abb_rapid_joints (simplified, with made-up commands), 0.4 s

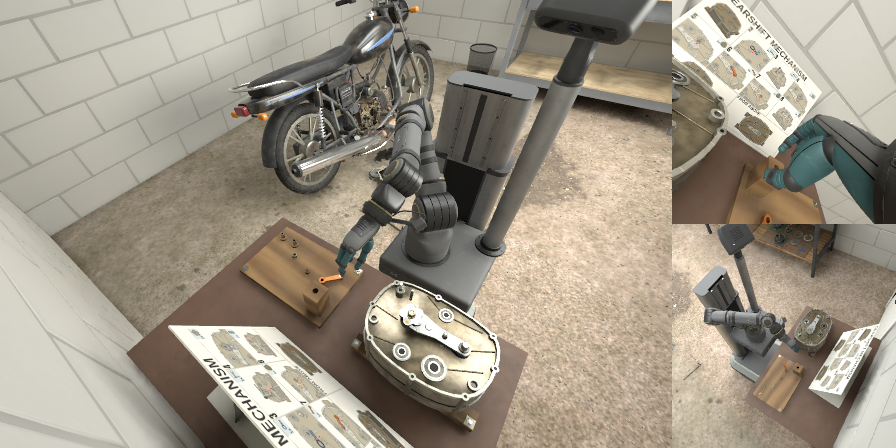R joints -46 -51 -31 135 -64 49 55, 392 -45 139, 32 -4 -95, 92 -23 32, 17, tips 13 19 104, 13 60 106, 6 37 63. Torso joints 351. Base. Camera 700 189 695, -52 -44 -73, -60 79 -6
MoveAbsJ [-46.1,-50.7,-31.1,135.2,-64.0,49.3,54.7], v10, fine, tool0;
g_MoveTo 16.7;
Set_thumb [13.0,18.9,104.2];
Set_index [12.7,59.7,105.5];
Set_middle [5.7,36.7,62.7];
Set_torso [350.7];
Set_base [0.0,0.0,0.0];

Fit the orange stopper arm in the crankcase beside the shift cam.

MoveAbsJ [-60.7,-70.8,-51.3,128.9,-59.1,55.3,-5.3], v300, fine, tool0;
g_MoveTo 16.6;
Set_thumb [13.1,18.7,104.2];
Set_index [12.7,59.8,105.5];
Set_middle [5.7,36.7,62.8];
Set_base [0.2,-0.1,0.0];
